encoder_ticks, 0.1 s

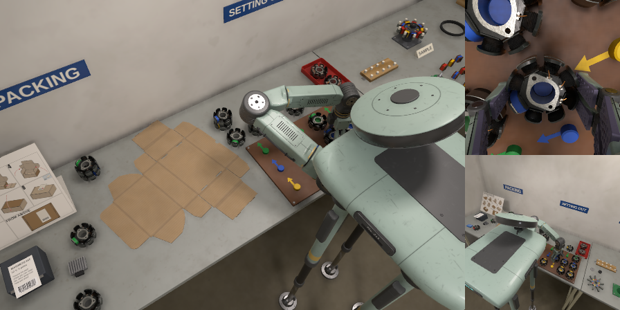R joints -24 105 81 139 73 84 3, 435 -229 33, 0 0 -100, -89 46 0, 81. Torso joints 565. Base. Camera -113 639 1225, 48 -32 -82, -55 -83 0
1770,3248,2969,3626,2877,3006,2079,81,565,0,0,2048

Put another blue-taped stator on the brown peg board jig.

1771,3250,2972,3628,2883,3006,2076,93,565,0,0,2048
